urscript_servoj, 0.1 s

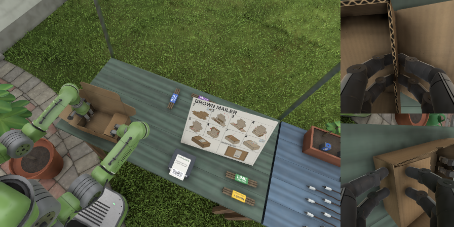R joints 11 -22 75 44 82 -127 -49, 473 -126 81, 0 59 -80, 1 80 59, 24, tips 18 -21 147, 18 20 146, -18 20 146, -18 -21 147. L joints -9 -9 55 55 44 -125 -37, 505 125 30, 1 0 -100, 1 100 0, 0, tips 18 6 146, 18 -8 146, -18 -7 146, -18 7 146. Torso joints 787. Base. Camera 201 -523 1079, 45 17 -88, 42 -91 3
servoj([0.1929, -0.3905, 1.3079, 0.7707, 1.4273, -2.2196, -0.8580]) # right
rq_move(206) # right
set_thumb([0.018, -0.021, 0.147]) # right
set_index([0.018, 0.020, 0.146]) # right
set_middle([-0.018, 0.020, 0.146]) # right
set_ring([-0.018, -0.021, 0.147]) # right
servoj([-0.1657, -0.1513, 0.9641, 0.9526, 0.7664, -2.1841, -0.6509]) # left
rq_move(255) # left
set_thumb([0.018, 0.006, 0.146]) # left
set_index([0.018, -0.008, 0.146]) # left
set_middle([-0.018, -0.007, 0.146]) # left
set_ring([-0.018, 0.007, 0.146]) # left
set_torso([0.787])
set_base([0.000, 0.000, 0.0000])

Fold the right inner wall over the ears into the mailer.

servoj([0.0922, -0.4091, 1.3174, 0.8215, 1.2579, -2.1913, -0.7928]) # right
rq_move(183) # right
set_thumb([0.018, -0.023, 0.147]) # right
set_index([0.018, 0.029, 0.148]) # right
set_middle([-0.018, 0.023, 0.147]) # right
set_ring([-0.018, -0.023, 0.147]) # right
servoj([-0.1651, -0.1465, 0.9543, 0.9452, 0.7649, -2.1799, -0.6565]) # left
set_thumb([0.018, -0.003, 0.142]) # left
set_index([0.019, 0.006, 0.139]) # left
set_middle([-0.017, 0.004, 0.142]) # left
set_ring([-0.017, -0.004, 0.141]) # left
set_base([0.000, 0.000, 0.0005])
